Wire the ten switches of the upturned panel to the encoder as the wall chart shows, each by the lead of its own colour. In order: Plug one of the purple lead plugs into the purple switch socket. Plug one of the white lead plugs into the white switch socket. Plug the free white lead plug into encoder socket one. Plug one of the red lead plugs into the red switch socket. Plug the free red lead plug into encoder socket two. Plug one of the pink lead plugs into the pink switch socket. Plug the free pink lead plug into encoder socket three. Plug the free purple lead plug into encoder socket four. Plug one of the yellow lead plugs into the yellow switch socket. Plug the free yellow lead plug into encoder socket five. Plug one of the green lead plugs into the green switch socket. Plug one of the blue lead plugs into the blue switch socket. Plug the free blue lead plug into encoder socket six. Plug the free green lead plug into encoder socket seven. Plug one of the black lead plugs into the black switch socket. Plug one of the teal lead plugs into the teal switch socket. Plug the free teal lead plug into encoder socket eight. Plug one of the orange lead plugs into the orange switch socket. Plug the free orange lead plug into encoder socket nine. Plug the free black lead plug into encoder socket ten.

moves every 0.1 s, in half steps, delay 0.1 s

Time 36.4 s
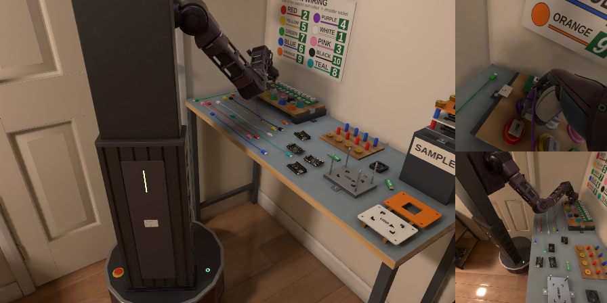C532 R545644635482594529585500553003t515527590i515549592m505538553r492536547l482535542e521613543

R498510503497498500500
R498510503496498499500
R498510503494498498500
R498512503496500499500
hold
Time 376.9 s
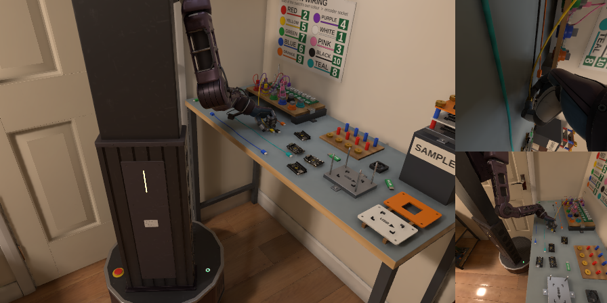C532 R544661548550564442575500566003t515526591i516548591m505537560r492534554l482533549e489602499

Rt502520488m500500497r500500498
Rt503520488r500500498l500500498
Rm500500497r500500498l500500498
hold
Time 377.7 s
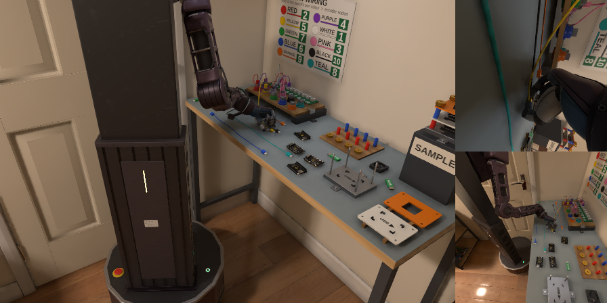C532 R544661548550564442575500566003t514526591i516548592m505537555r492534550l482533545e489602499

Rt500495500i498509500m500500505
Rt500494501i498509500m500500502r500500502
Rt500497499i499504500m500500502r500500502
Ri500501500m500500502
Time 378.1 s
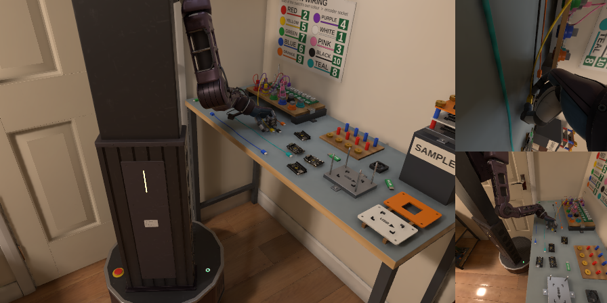C532 R544661548550564442575500566012t514522591i514557591m505537561r492534554l482532550e489602499

Rt500500499i500499500
R499492502
R499484502
R499478502
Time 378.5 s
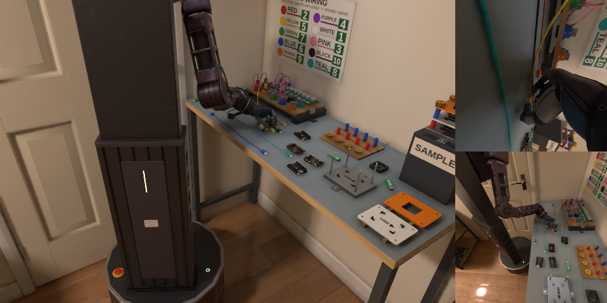C532 R544660548550564442575500566012t514522590i514557591m505536563r492534555l482532550e489602498

R497476500
R497476500
R499480502
R499488502
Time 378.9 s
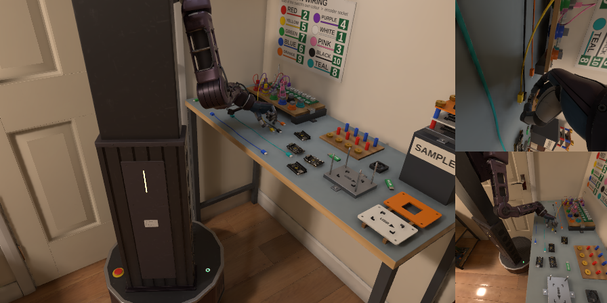C532 R544656548550564442575500566012t514522590i514557591m505536563r492534555l482532550e489601497

hold
hold
hold
hold
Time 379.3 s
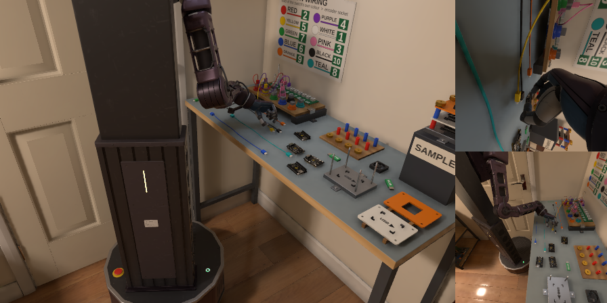C532 R544655548550564442575500566012t514522590i514557591m505536563r492534555l482532550e489601496

hold
hold
hold
hold
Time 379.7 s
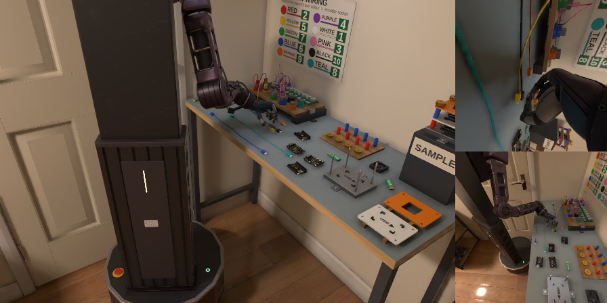C532 R544655548550564442575500566012t514522590i514557591m505536563r492534555l482532550e489601496

R500504507
R502510514
R499514519
R495516518
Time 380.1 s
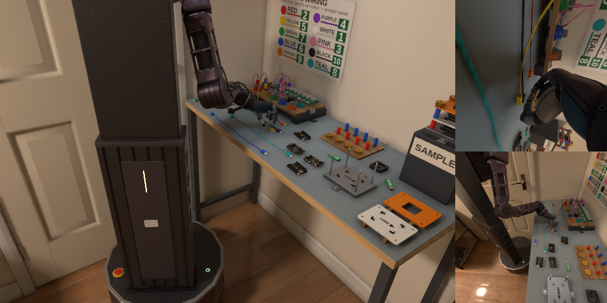C532 R544656549550564442575500566012t514522590i514557591m505536563r492534555l482532550e489602498

R494520513
R497520505
R500514493
R504506483e509492487
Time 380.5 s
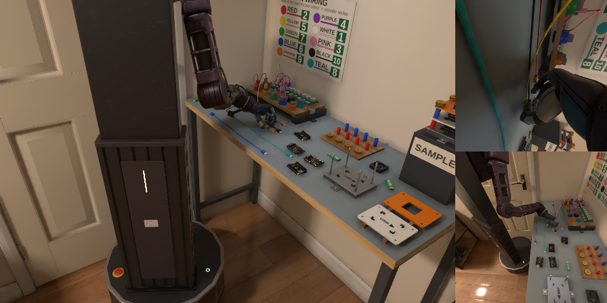C532 R544660551550564442576500566012t514522590i514557591m505536563r492534555l482532550e489603501

R506502477
R508500479
R505502486
R501504496
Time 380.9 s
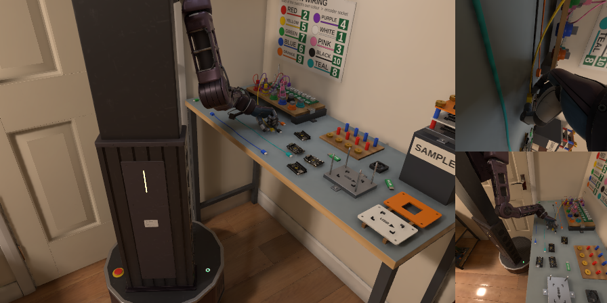C532 R545661547550564442575500566012t514522590i514557591m505536563r492534555l482532550e490602498

hold
hold
R499502502
Rt500504500i500495500
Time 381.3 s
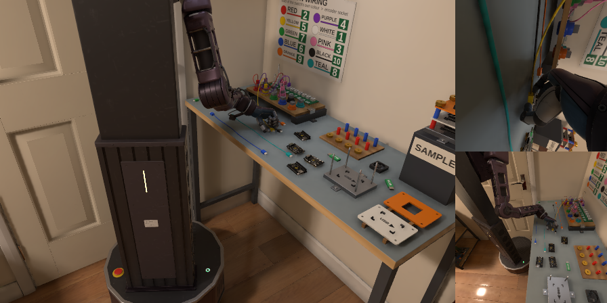C532 R545661547550564442575500566012t514522590i514557591m505536563r492534555l482532550e490602498

hold
Rt500504500
Ri501495500
Rt500502500i501495500
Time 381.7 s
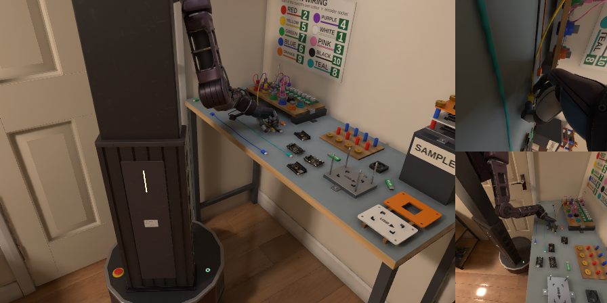C532 R545661547550564442575500566007t514526590i514554592m505536563r492534555l482532550e490602498

Rt500497500i501494499
Ri501494499
Ri501494499
Ri501494499
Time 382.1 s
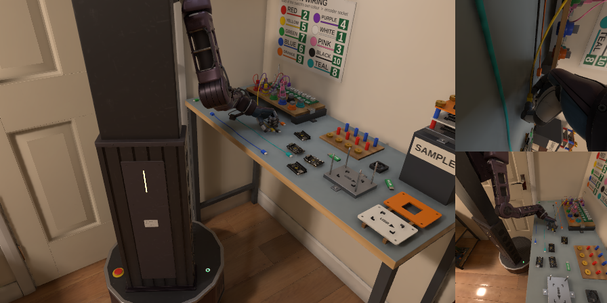C532 R546661547551564442575500566007t514524590i515551592m505536563r492534555l482532550e490602498

Rt501503499i501496498
Rt501511496i502490494m500500498r500500498l500501498
Rt500505500i500499499m500500499r500500501l500501500
Rt500504499i501494498r499500500
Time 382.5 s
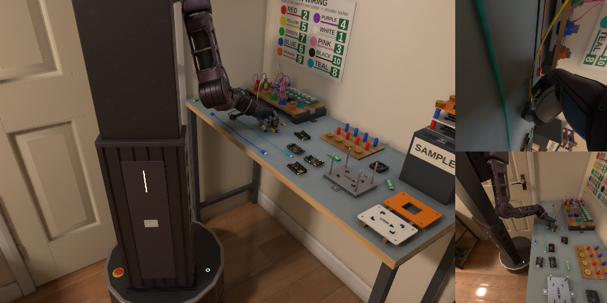C532 R546661547550564442575500566004t515526590i515548591m505536562r492534554l482533549e490602498

Rt501511495i502488494m500500498r500501499l500500499
Rt502517490i504482489m500500497r500500497
Rt503518490i504482488l501500498
Ri503482488m500500497r500500498l501500498
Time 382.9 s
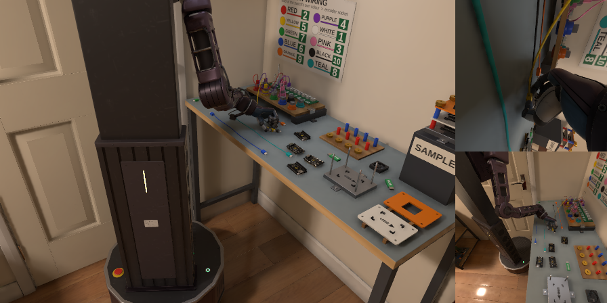C532 R546661547551564442575499566003t514527590i516548592m505537559r492534553l482533548e490602498

Rr500500498
Ri504481488m500500497r500500498l500500498
Rt502519489r500500498l500500498
hold
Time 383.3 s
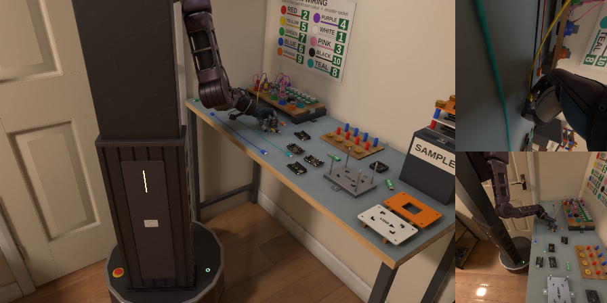C532 R545661547551564442575500566003t515527591i515548592m505537556r492534551l482533546e490602498

R497500498500500500500i504481487m500500498r500500498l500500498
R502490501505500503500
R509478504513498509500
R524464512524498515500t502520488i504481486m500501499r500501499l500501499
